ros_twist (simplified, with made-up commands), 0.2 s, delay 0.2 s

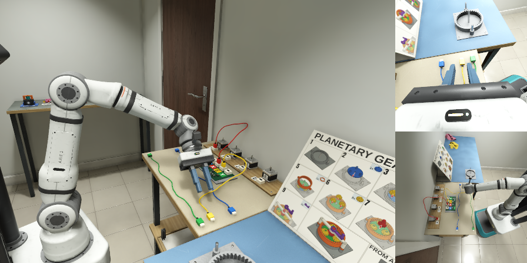R 387 -343 80, -27 -70 -66, -93 38 -2, 28. Camera -80 -744 495, 68 64 -35, 70 -72 4

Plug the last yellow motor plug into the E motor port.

twist: {linear: {x: 0.001, y: -0.002, z: -0.001}, angular: {x: -0.02, y: 0.01, z: 0.00}}
gripper: {position: 0.028}
